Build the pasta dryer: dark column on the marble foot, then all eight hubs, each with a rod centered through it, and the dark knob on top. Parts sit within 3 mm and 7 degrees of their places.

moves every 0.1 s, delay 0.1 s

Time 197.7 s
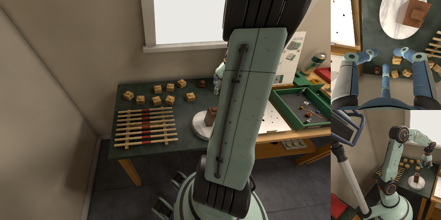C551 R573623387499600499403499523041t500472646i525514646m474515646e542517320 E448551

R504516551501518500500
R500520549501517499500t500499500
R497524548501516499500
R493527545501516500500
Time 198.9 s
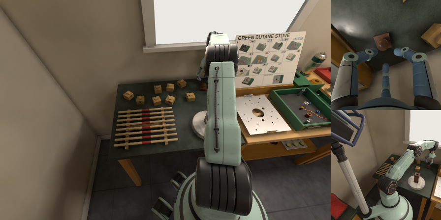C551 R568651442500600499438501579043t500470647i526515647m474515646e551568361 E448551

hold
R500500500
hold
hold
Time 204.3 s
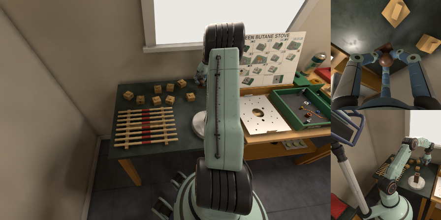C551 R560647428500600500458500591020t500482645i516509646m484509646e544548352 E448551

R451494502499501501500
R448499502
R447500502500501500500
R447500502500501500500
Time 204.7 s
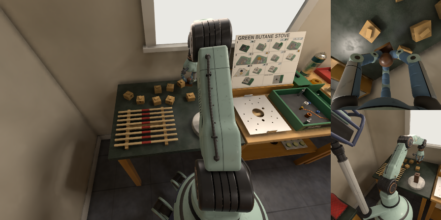C551 R538644428499600499459500591020t500482645i516509646m484509646e534546350 E448551

R448500502
R447500502500501501500
R448500502
R449500501
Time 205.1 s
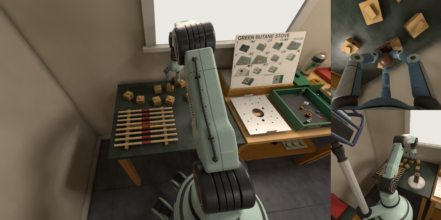C551 R512644429500600499460501592020t500482645i516509646m484509646e521548350 E448551

R448500502500501500500
R448501502
R447504502
R450510502500501501500
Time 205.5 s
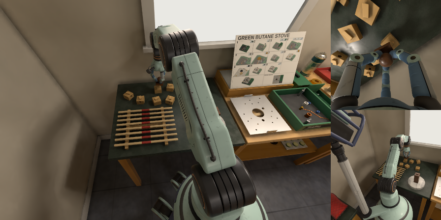C551 R492644430500600499461501592020t500482645i515509646m484509646e513553350 E448551

R453516502
R460521501
R469523501
R480519500
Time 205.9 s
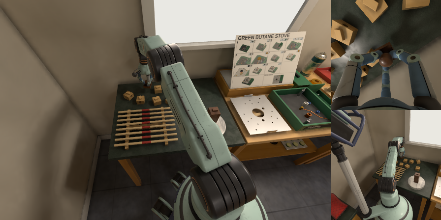C551 R473652430500600499462501592020t500482645i515509646m484509646e504564353 E448551

R489513500
R495506500
hold
hold
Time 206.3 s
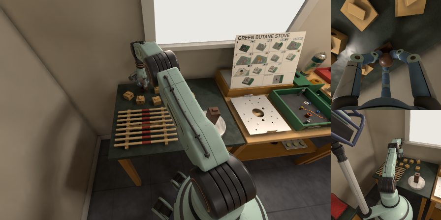C551 R469656430500600499462501592020t500482645i515509646m484509646e501570354 E448551

R500500500
hold
R500504500
R500507500
R500509501500501500500
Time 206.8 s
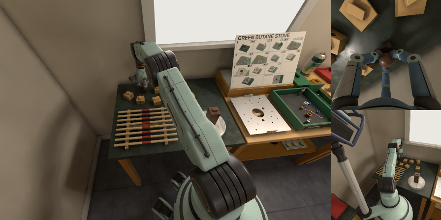C551 R469657430500600499462501592020t500482645i515509646m484509646e501571354 E448551

R500510501
R500509500
R500505500
R500502500
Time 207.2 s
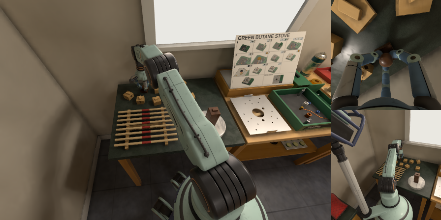C551 R469661431500600499463501593020t500482645i515509646m484509646e501573354 E448551

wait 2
Rt500508497i489494495m511494495
Rt500503499i496498498m504498498
Rt500499500i501501500m499500500
Rt500497500i503502500m497501500
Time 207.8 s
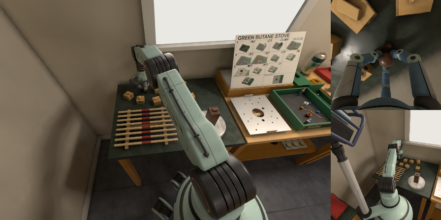C551 R469662431500600499463500593020t500482646i516509646m484509646e501573354 E448551

Rt500495500i504502500m496502500
Rt500492500i507503500m494504500
Ri506503501m493504501
Rt500496501i504502501m496502501
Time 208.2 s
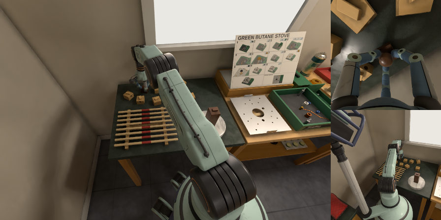C551 R469661431500600499463500593030t500477646i520512646m480512646e501573354 E448551

hold
hold
R500493500t500497500i503502500m496502500
R500485500m495503501
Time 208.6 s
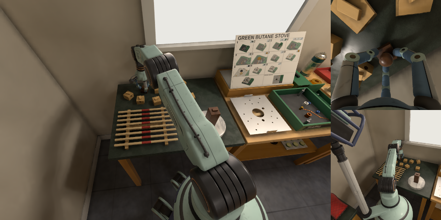C551 R469661431500600499463501593038t500473647i524514647m477513646e501573354 E448551

R500477500500499500500i502501500m497502500
R498474499t500495500i505503500m495503500
R494478496500496500500t500491500i508505500m493504500
R489486494500492500500i507504500
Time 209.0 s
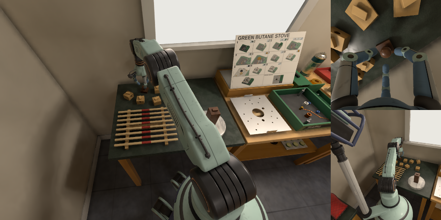C551 R468651430499600500461500592049t500468647i528516647m471517647e501569353 E448551

R483491490500488500500
R478491487500485500500
R475493485500483500500
R475497485500482500500
